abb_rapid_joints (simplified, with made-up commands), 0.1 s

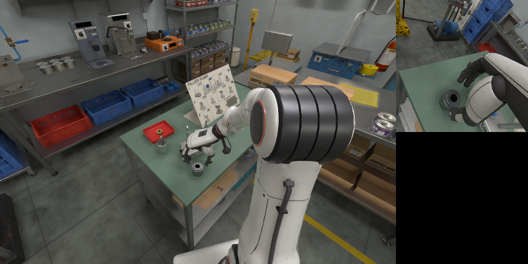R joints 14 12 120 34 61 -130, 527 26 90, 0 2 -100, 42 91 2, 68, tips 22 22 176, 34 111 177, 9 111 178, -14 57 94, -31 56 85. Torso joints 520. Base. Head -13 42. Camera 23 138 743, 72 -16 -67, -22 -98 0
MoveAbsJ [14.4,12.4,120.4,34.3,61.0,-129.7], v10, fine, tool0;
g_MoveTo 68.2;
Set_thumb [21.6,21.6,176.2];
Set_index [33.9,111.0,177.5];
Set_middle [8.7,111.1,177.8];
Set_ring [-14.1,57.0,93.5];
Set_little [-30.5,55.7,84.6];
Set_torso [520.3];
Set_base [0.0,0.0,0.0];
Set_head [-12.7,42.2];

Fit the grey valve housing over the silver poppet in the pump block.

MoveAbsJ [14.4,14.1,120.8,36.1,59.3,-131.4], v80, fine, tool0;
g_MoveTo 68.3;
Set_thumb [21.6,21.4,176.2];
Set_index [33.8,111.1,177.5];
Set_ring [-14.1,57.1,92.9];
Set_little [-30.0,55.2,84.0];
Set_base [-0.2,0.0,0.0];
